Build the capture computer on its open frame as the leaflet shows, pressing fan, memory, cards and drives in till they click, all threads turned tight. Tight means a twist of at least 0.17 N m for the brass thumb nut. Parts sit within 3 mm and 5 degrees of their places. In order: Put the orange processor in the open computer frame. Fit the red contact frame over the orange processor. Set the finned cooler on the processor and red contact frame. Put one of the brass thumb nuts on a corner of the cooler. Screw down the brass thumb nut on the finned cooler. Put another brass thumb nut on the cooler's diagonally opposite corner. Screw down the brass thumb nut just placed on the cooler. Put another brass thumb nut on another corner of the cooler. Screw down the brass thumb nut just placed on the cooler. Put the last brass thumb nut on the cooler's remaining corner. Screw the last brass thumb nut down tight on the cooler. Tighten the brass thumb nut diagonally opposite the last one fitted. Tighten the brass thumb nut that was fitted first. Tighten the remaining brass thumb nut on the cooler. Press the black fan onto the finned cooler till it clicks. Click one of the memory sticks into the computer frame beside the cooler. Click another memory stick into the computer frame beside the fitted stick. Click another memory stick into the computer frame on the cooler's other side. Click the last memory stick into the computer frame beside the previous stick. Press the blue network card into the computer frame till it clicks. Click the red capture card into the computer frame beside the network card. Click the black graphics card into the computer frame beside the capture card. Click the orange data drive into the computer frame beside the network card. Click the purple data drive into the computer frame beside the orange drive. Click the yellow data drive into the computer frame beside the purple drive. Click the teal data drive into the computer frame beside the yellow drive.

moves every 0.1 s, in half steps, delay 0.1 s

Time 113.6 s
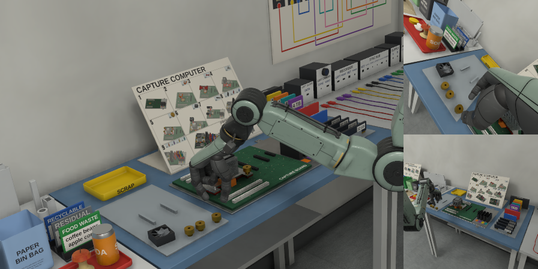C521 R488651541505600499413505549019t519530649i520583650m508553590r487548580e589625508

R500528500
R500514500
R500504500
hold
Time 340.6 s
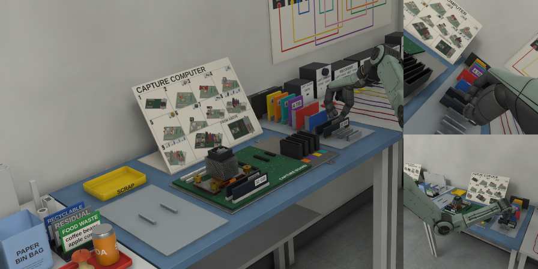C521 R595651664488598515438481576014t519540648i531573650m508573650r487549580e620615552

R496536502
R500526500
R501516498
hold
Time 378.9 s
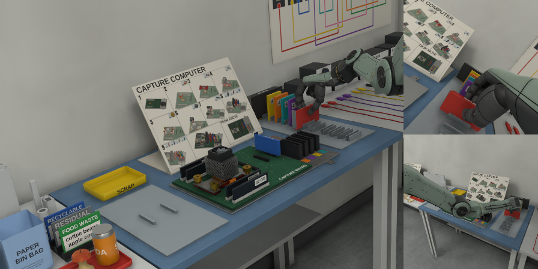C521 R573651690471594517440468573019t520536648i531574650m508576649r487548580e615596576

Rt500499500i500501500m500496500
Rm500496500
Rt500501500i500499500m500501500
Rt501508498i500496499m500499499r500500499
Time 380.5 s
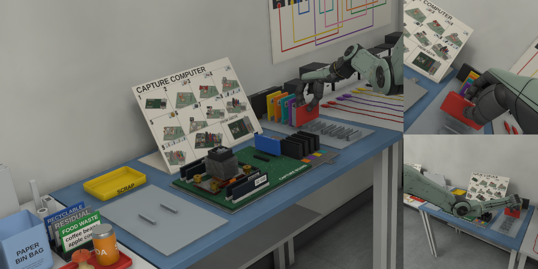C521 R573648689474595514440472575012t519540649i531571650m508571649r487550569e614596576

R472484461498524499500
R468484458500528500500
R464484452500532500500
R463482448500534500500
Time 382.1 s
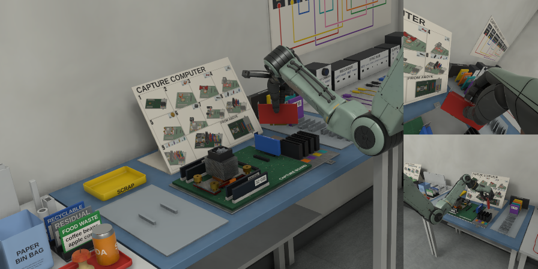C521 R542631646496596529532474591012t519540649i530571650m508570649r487551567e587617538

R458482447497536497500
R457484446497538497500
R457486449496536499500
R460488451496534499500
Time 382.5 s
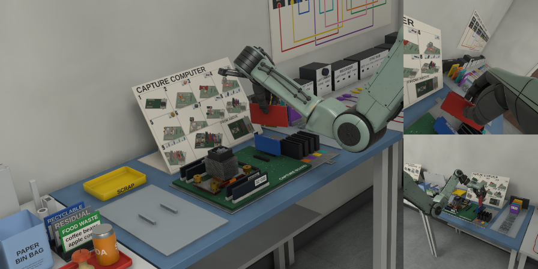C521 R533627634504596529557474578012t519540649i530571650m508570649r487551567e576613538

R466504459497528500500
R476526470497520500500
R486554483497512497500t502515495m500494498r500501500
R492576494498506499500
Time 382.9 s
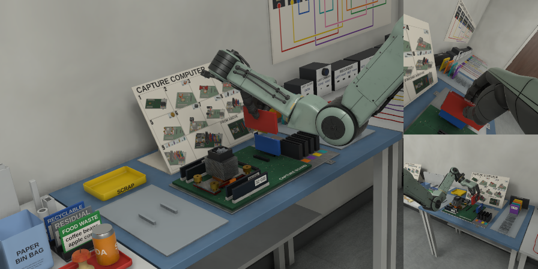C521 R527628625509596527572475564012t519540649i530571650m508570649r487551567e567608538

R498578499
R500562500
R500536500
hold
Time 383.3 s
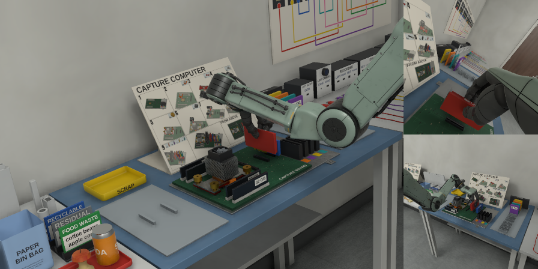C521 R526644625510596526574475562012t519540649i530571650m508571649r487552567e568609536

hold
hold
R501500498
R501502498499500502500
R502504501497500503500
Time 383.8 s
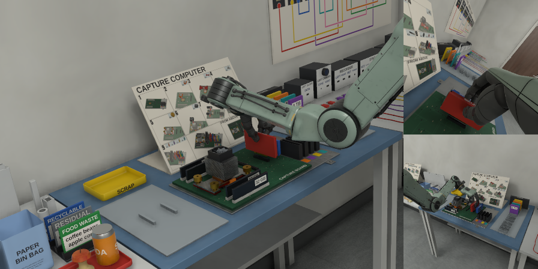C521 R526645624510596526574475563012t519540649i530571650m508571649r487552567e568610536

R505508504497502503500
R506514502
R502514501
R500508500
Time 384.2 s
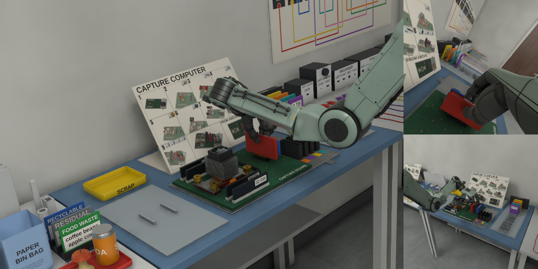C521 R526647625509597524575478562012t519540649i530571650m508571649r487552567e569610537

hold
hold
hold
R500500500
R500506500t504526490i498488495m499489495r500499501
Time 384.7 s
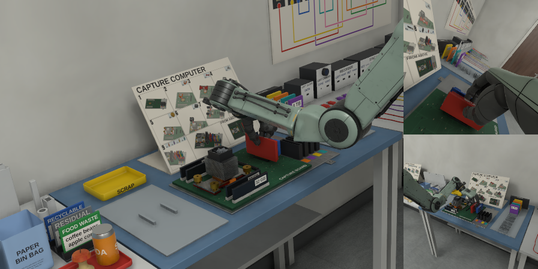C521 R526649625509597524575478562012t519540649i530571650m508571649r487552567e569610537

R500512500t506539482i497481492m498483491
R501518498t506541480i497480491m498481490
R501524498i497479492
R500530500m500481491r500501500
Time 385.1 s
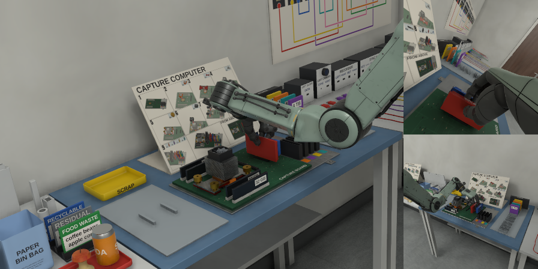C521 R526649625508596525575478562010t519542648i531571649m506570649r487551568e569610537

R500536500
R503540500496500499500t505539481i495479491m500480490
R503544500
R502544501
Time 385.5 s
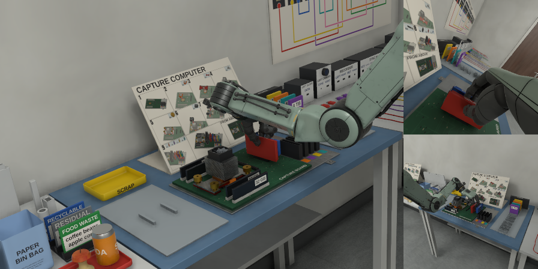C521 R526650625508596525575478562009t520543647i532571650m510571649r487552568e569609537

R502544501
hold
hold
R503522503
R503504503t503529488i497483494m497484494
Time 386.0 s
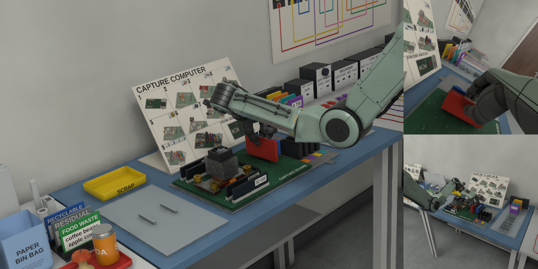C521 R526650624507597525575478562009t521544647i531572650m511572649r487552568e569610537

R502502504t501511497i499494498m499494498
R503502503t500501500i500501500m500500499
Rt500500499m501501499
Ri500501500
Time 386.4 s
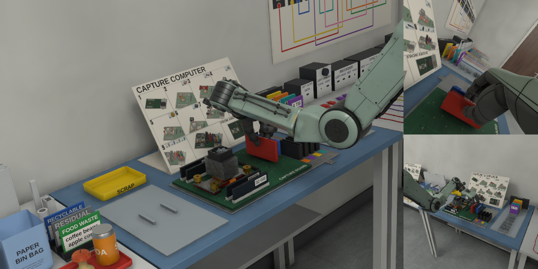C521 R526649624508597524575479563013t521541648i531573650m511573649r487552568e569610537

Rt500501499i500501500m500501500
Rt500499499i500503500m500503500
Ri500503500m500504500
R500500500t500499500m500502500
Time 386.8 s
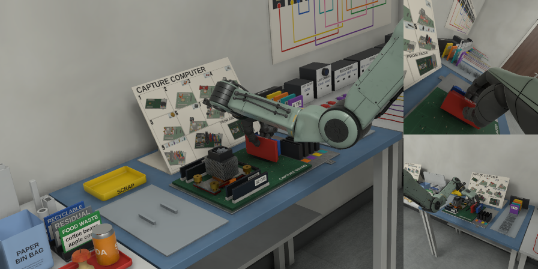C521 R526650625508597524575478562017t520539647i531575650m511575649r487552568e569610537

R500488500
R500476500
R500480500
hold
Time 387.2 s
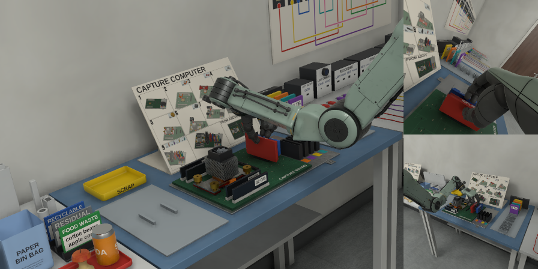C521 R526646625508597524575478562019t520538647i531576650m511576649r487552568e569610537

hold
hold
R500476503500498500500t500495501i500505500m499504501r500498505
R503452505500496500500t499491501i500508500m498508501r500499506
R513446513500490500500t499488501i499510500m498511501r500499506
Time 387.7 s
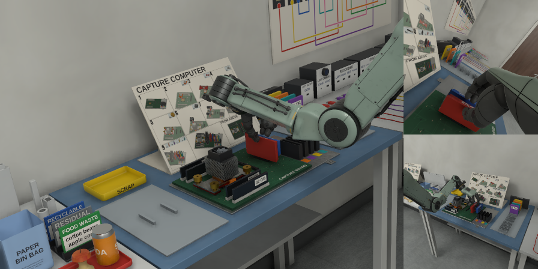C521 R526644625508597524575478563021t520537648i531577650m511577649r487551569e569609537

R522454524497482500500r500499506
R530472536497472500500r500498505
R537490546497466500500t500498500r500498504
R540500549497464500500r500499502
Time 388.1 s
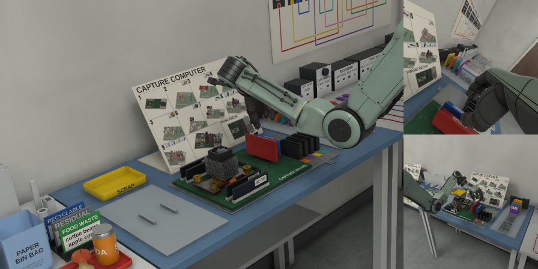C521 R530634630505597523565479573043t519526648i530587650m509588650r487549577e573611538

R540502552496464502500
R540504552496464502500
R540504552497462500500
R542504550497462500500
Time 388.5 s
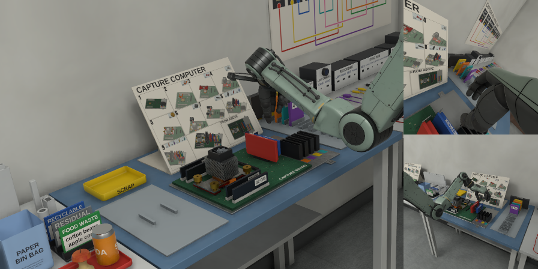C521 R539635641498598520543483589044t519525648i530587650m509588650r487548579e583615540

R542504550496464502500
R540504552497464503500
R540504552497462503500
R540504552496462502500
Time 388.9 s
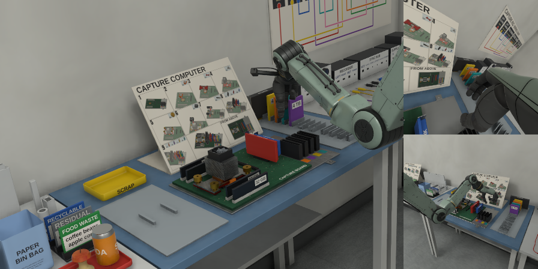C521 R548636652493599515516486598044t519525648i530587650m509588650r487548579e591616544

R539502553496462502500
R539504553497464503500
R540504552497464503500
R540504552496462502500
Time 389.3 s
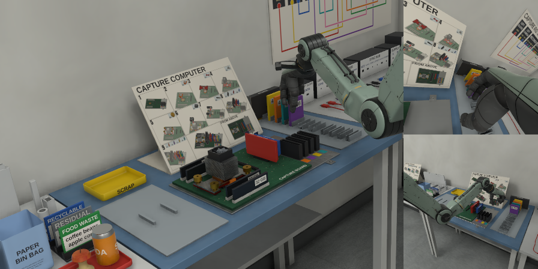C521 R556636663488599510487489599044t519525648i530587650m509588650r487548579e598613552

R539500553496462502500
R540498552496464502500
R540496552497464500500
R537492549497466500500
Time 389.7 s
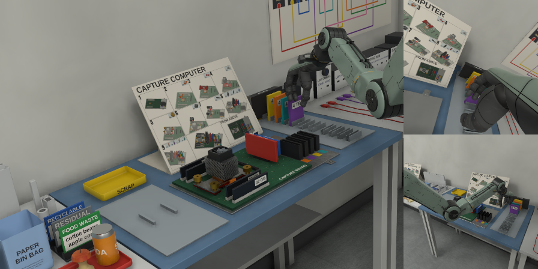C521 R565637674486599503460492591044t519525648i530587650m509588650r487548579e605605566

R534490547496468502500
R527494536496474502500
R518496522499484502500
R508498509
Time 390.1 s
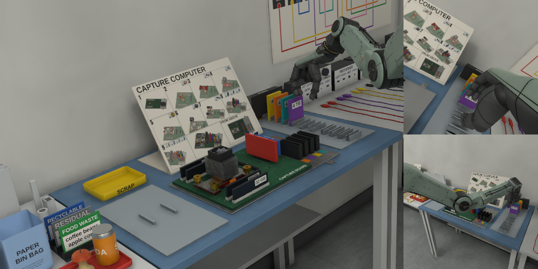C521 R572635684486599496439494579044t519525648i530587650m509588650r487548579e610590580

R502498501501498498500
hold
hold
hold
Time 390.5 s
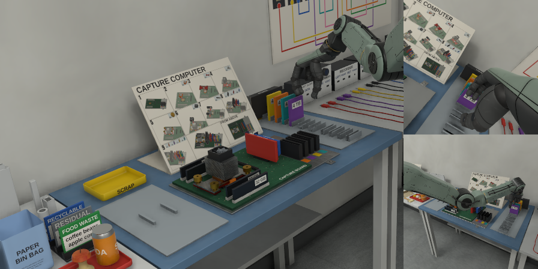C521 R573635685486599496436494577044t519525648i530587650m509588650r487548579e611588582

B506500500
R500500500 B517500500
B529500501
B539500501
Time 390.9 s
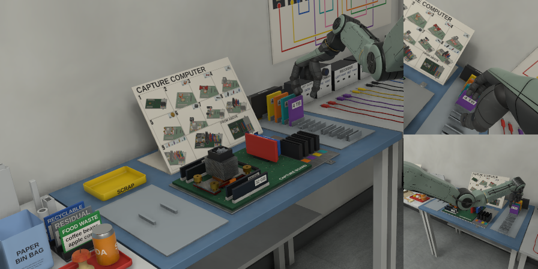C521 R572634687486599496436494577044t519525648i530587650m509588650r487548579e609588585

B547500501
B552500501
B554500501
B555500500
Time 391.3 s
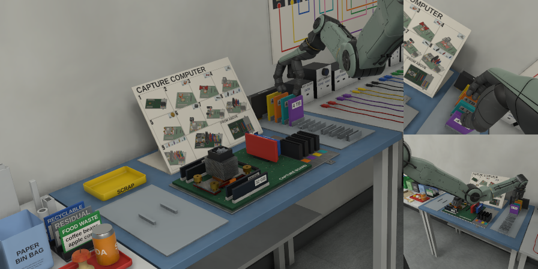C521 R558635703486599496436494577044t519525648i530587650m509588650r487548579e596588600

B552500500
B547500501
B539500501
B529500500
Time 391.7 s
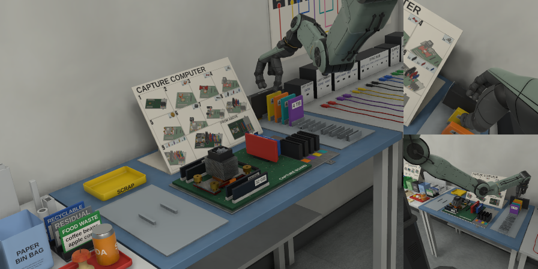C521 R543636721486599496436495577044t519525648i530587650m509588650r487548579e581588617

B518500500
hold
hold
B500500500
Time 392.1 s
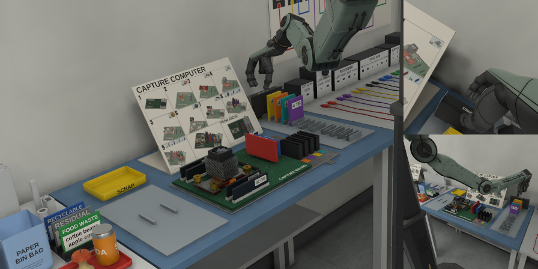C521 R537635727486599495436495577044t519525648i530587650m509588650r487548579e575588624

R506498500
R506502505
R505510504
R503514500
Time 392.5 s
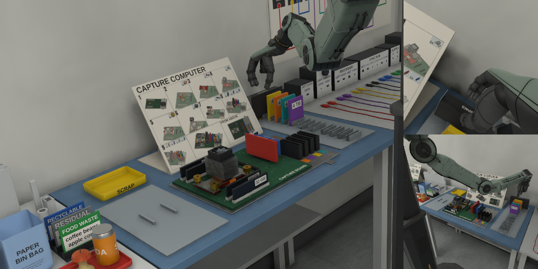C521 R538635727486599496436494577044t519525648i530587650m509588650r487548579e576588624

R501510498
hold
hold
R497520500
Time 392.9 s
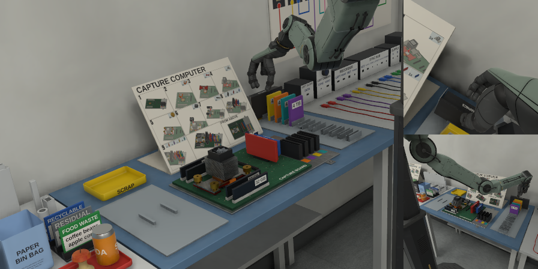C521 R538637727486599496436494577044t519525648i530587650m509588650r487548579e576588624

R496536502
R499538502
R499528502
R500518500
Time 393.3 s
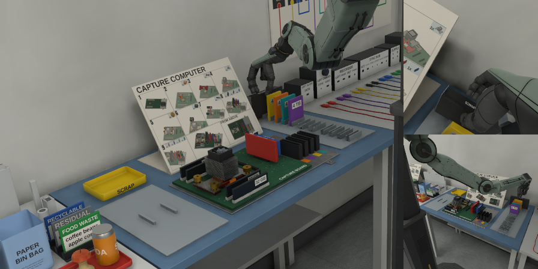C521 R538643728486599496436494577044t519525648i530587650m509588650r487548579e576587625

hold
hold
Rt500501501i500498500m499497500
Rt500504501i500494500m499494500
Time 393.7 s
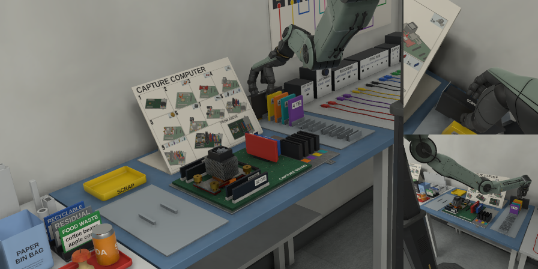C521 R538645728486599496436494577044t519525648i530587650m509588650r487548579e576587625

Rt500505500m500494500
Rt500506500i500494500m500494500
Rt500506500i500499500m500499500
Rt501504499i500497499m500497499
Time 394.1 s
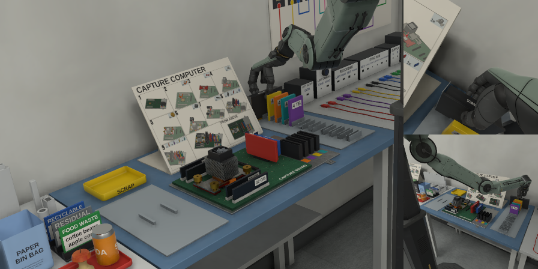C521 R538645728486599496436494577034t519529649i530582650m508582650r487548579e576587625

Rt501513496i499492498m500493497r500500498
Rt502522493i499487496m500488495r500500496
Rt502525492i499486496m499487495
Rr500500496
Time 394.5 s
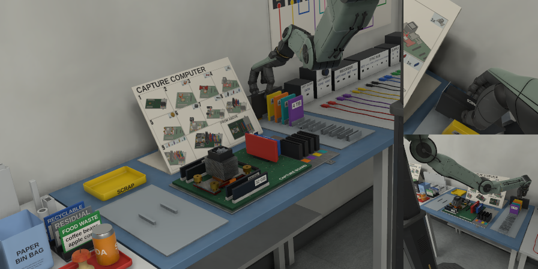C521 R538646728486599496436494577031t519531648i531581650m509581650r487548576e576587625

Rr500500497
Rr500500497
Rt503524493r500501497
hold
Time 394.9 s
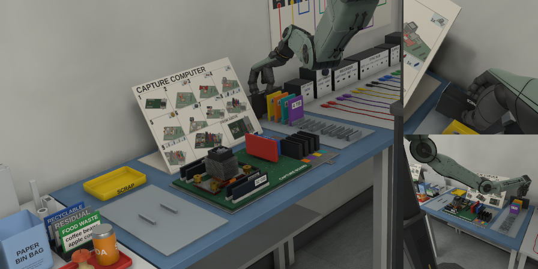C521 R538646728486599496436494577030t519532648i531581650m508581650r487548572e576587625

Rr500501497
hold
R501496498r500501498
hold
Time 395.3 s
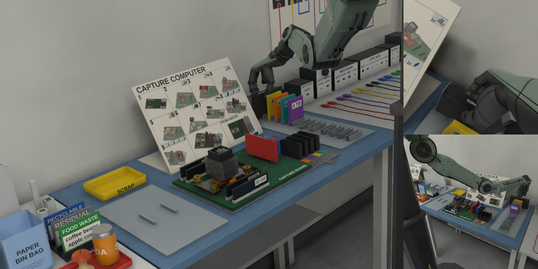C521 R538645728486599496436494577030t519531648i531581650m508581650r487550569e576587625

Rr500502499
R500496500
hold
R500494500
R500486500e500488500
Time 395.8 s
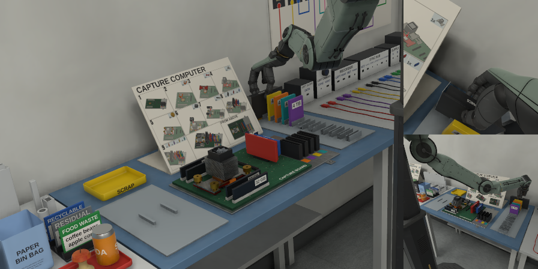C521 R538645728486599496436494577030t519531648i531581650m508581649r487552568e576587625

R500472500e500474500
R500460500e500462500
R501450498e500460500
R501442498e500460500
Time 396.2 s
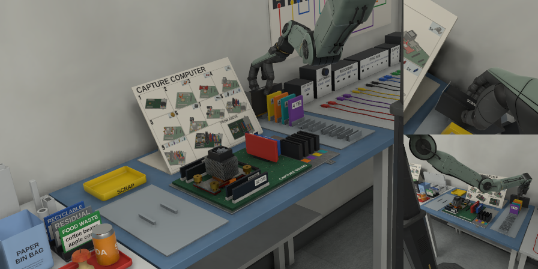C521 R538641728486599496436494577030t519531648i531581650m508581650r487552568e576582625

R500448500e500460500
R500456500e500460500
R500458500e500460500
R500458500e500460500
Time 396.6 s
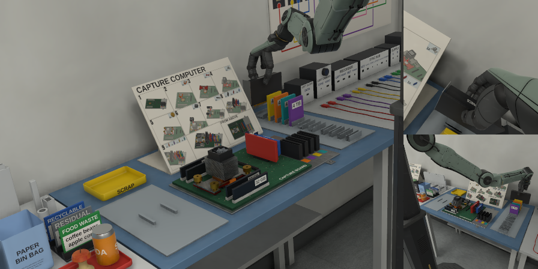C521 R538630728486599496436494577030t519531648i531581650m508581650r487552568e576574625

R501458498e500462500
R500460497e500462500
R500460500e500460500
R500458500e500460500
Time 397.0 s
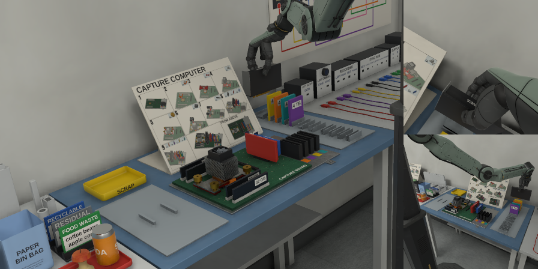C521 R538621728486599496436494577030t519531648i531581650m508581650r487552568e576565625

R500456500e500462500
R501458498e500462500
R501456498e500462500
R500458500e500462500
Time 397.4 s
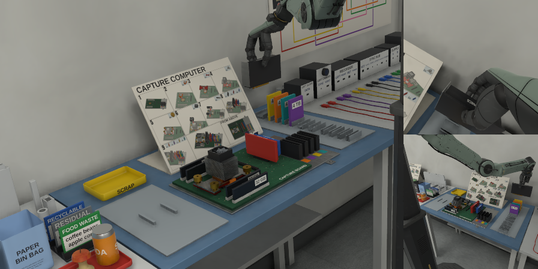C521 R538613728486599496436494577030t519531648i531581650m508581650r487552568e576556625

R498462499e500462500
R498466499e500462500
R501470498e500462500
R501480498e500474500
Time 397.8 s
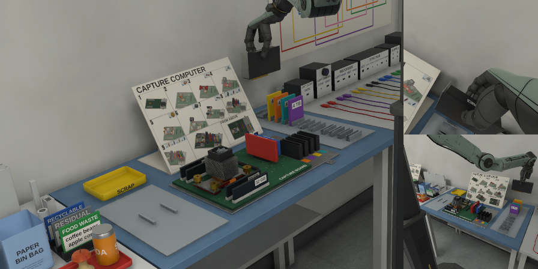C521 R538605728486599496436494577030t519531648i531581650m508581650r487552568e576548625

hold
hold
hold
hold
